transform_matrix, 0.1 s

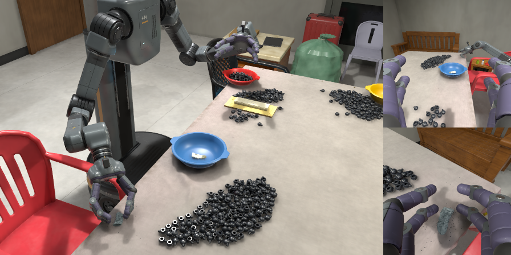R 493 -810 48, 63 -56 -54, -67 -75 0, 37, tips 22 -28 175, 22 28 175, -22 28 175, -22 -27 175. L 548 33 280, 16 -98 -7, -99 -16 -2, 151, tips 22 88 176, 22 -88 176, -22 -88 176, -22 88 176. Camera 1008 -1407 846, -35 76 -54, 90 43 2
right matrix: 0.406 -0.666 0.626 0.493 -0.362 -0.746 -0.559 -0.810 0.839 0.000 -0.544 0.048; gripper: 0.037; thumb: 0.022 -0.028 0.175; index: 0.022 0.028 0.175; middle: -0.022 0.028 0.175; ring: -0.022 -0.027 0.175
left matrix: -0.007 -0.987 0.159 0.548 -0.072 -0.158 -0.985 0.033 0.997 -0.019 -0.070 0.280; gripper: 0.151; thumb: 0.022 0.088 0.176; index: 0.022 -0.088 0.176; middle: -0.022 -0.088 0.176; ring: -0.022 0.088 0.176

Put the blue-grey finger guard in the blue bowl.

right matrix: 0.406 -0.666 0.626 0.491 -0.362 -0.746 -0.558 -0.805 0.839 0.000 -0.544 0.046; gripper: 0.030; thumb: 0.022 -0.025 0.176; index: 0.022 0.025 0.176; middle: -0.022 0.025 0.176; ring: -0.022 -0.025 0.176
left matrix: -0.008 -0.987 0.159 0.548 -0.072 -0.158 -0.985 0.034 0.997 -0.019 -0.070 0.280
